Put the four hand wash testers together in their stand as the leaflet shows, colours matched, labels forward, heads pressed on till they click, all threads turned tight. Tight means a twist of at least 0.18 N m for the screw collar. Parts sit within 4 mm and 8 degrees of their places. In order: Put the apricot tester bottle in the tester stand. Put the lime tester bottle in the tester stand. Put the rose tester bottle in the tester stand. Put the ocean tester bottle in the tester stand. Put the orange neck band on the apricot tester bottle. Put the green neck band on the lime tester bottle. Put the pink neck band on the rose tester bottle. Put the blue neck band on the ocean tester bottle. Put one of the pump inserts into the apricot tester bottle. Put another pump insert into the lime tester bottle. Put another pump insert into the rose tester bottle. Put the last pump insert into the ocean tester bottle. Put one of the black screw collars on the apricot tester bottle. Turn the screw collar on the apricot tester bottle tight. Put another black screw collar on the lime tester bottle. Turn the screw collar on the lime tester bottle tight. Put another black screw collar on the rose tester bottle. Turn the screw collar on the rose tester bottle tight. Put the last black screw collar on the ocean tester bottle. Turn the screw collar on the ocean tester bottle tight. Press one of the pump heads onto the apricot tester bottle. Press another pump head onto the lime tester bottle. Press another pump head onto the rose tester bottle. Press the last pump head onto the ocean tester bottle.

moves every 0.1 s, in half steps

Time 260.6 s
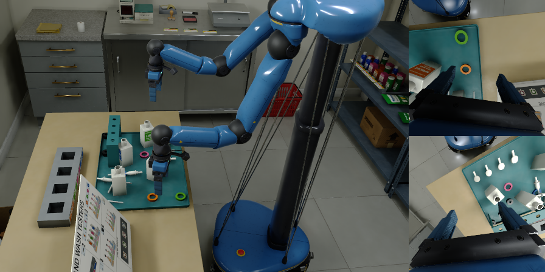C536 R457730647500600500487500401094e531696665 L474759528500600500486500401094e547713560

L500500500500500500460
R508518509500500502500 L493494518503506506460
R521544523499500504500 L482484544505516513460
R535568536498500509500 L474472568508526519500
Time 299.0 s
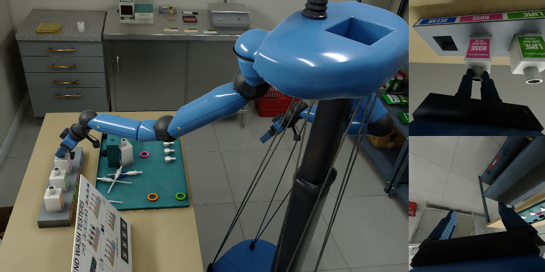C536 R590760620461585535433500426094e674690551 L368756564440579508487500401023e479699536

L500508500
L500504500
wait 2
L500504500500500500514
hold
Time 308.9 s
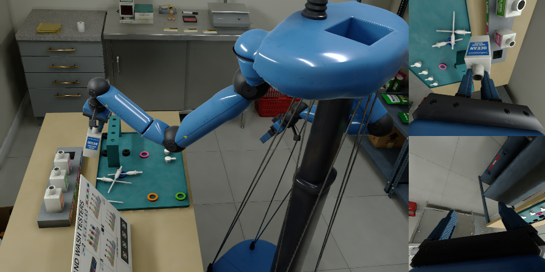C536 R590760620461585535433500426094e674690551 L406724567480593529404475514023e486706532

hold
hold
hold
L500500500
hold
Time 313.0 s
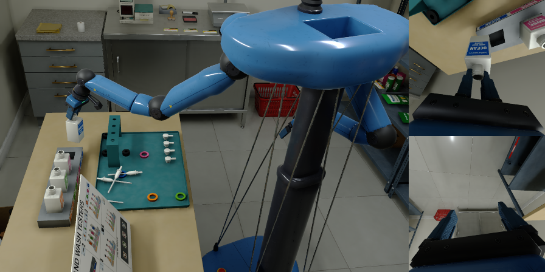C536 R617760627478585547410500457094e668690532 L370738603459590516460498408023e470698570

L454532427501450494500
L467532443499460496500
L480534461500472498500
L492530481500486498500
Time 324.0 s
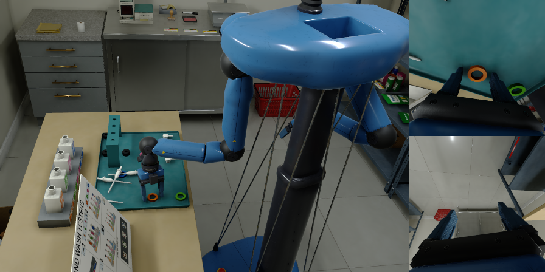C536 R617760627478585547410500457094e668690532 L465787538508598480592500538056e540728550

L500500498500500500460
L500498500500500500460
L500498500500500500490
L500500500500500500490
L500500500500500500490
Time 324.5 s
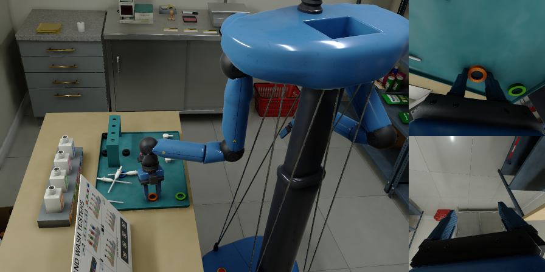C536 R617760627478585547410500457094e668690532 L465787538508598480592500538040e540728550

hold
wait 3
L498466500
L491434496500504498500
L460432483498516498500
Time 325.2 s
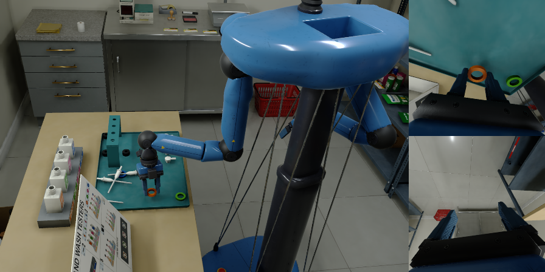C536 R617760627478585547410500457094e668690532 L464780538508598480593500537040e539728550

L427442469497528496500
L403452461497538496500
L390460457497544496500
L386462458500546498500
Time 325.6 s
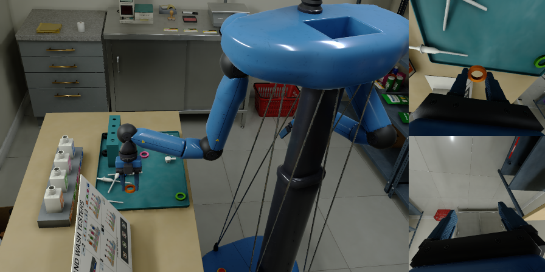C536 R617759627478585547410500457094e668690532 L441768529504597477600498506041e520727549

L387462460500546500500
L387460464500546500500
L388460466500548500500
L386460468502550502500
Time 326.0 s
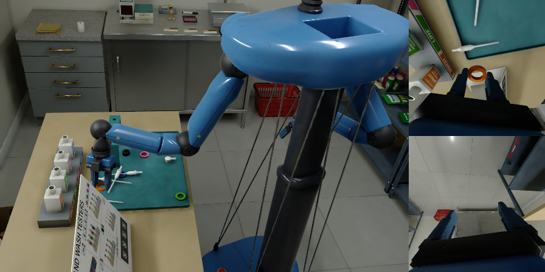C536 R617760627478585547410500457094e668690532 L415759521496597477595497470041e497720545

L384460469502550502500
L385460471502550500500
L387462472502548500500
L396462479502546502500
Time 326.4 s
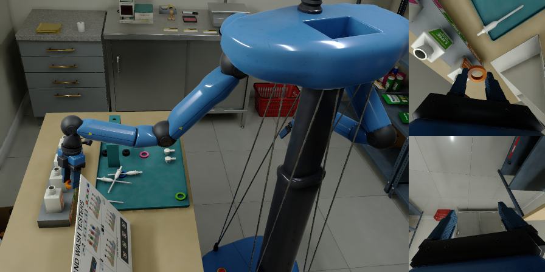C536 R617759627478585547410500457094e668690532 L390750514489598482577497437041e476707540

L407466483503542504500
L426482487503534506500
L448498491503524504500
L473512497502514502500
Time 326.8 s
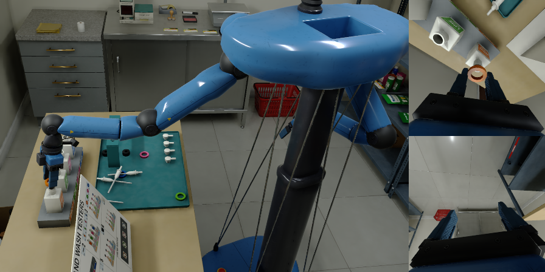C536 R617760627478585547410500457094e668690532 L375747511484598487561499420040e463693535

L494518501
L502516502500500502500
L500508502
hold
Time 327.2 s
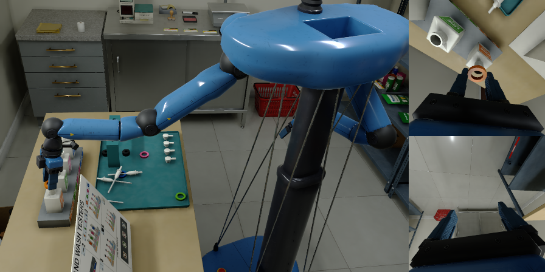C536 R617760627478585547410500457094e668690532 L375750512483598488560500420040e463692535

hold
hold
L502502498
L503504495
L503506495
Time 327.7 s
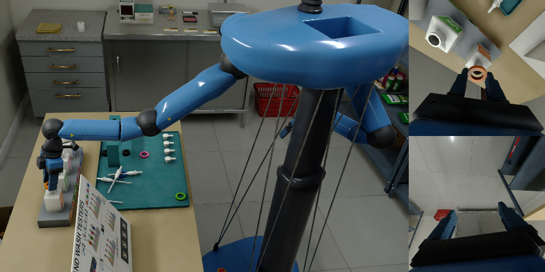C536 R617760627478585547410500457094e668690532 L375751511483598488560500420040e463693535

L502504498
L500504500
L500508500
L500510500
